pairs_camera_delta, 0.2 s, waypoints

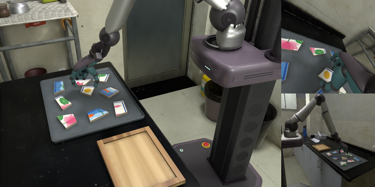R -227 -35 1067, 1 83 56, -100 -3 6, 45, tips 15 6 121, 15 88 122, 6 44 74, -10 40 66, -21 39 60. Base. Camera 623, -1 -83 -56

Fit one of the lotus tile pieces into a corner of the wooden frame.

position x=-5 y=-14 z=+23 rotation rx=+0.0 ry=-0.3 rz=+0.4 grip=+1 thumb thumb_x=+0 thumb_y=+0 thumb_z=+0 index index_x=+0 index_y=+0 index_z=+0 middle middle_x=+0 middle_y=+0 middle_z=+0 ring ring_x=+0 ring_y=+0 ring_z=+0 little little_x=+0 little_y=+0 little_z=+0 | base forward=+0 left=+0 turn_left=+0.0
